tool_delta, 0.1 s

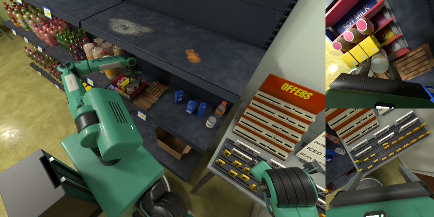R 339 544 109, 35 91 22, 54 0 -84, 110. L -198 830 852, 0 100 0, 99 0 17, 48. Base. Camera 916, 1 81 59, 100 -2 0

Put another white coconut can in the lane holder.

R500500500500500500500 L500500507500500500496 B500500500
